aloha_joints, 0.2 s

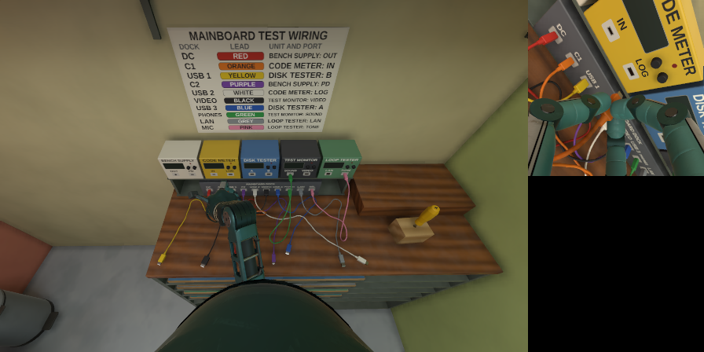R joints -12 5 127 28 -90 60, 538 130 174, 88 5 -48, 29 -84 45, 4, tips 0 -14 151, 3 1 146, -12 7 152. Torso joints 722. Base. Head 0 50. Camera 107 0 763, 64 0 -77, 0 -100 0
[-0.210, 0.083, 2.211, 0.486, -1.563, 1.041, 0.03, 0.000, -0.014, 0.151, 0.003, 0.001, 0.146, -0.012, 0.007, 0.152, 0.722, 0.000, 0.000, 0.000, 0.001, 0.873]

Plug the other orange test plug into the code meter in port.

[-0.316, 0.226, 2.054, 0.439, -1.580, 1.175, 0.00, 0.000, -0.004, 0.146, -0.001, -0.001, 0.144, 0.001, -0.004, 0.144, 0.722, 0.000, 0.000, 0.000, 0.000, 0.871]
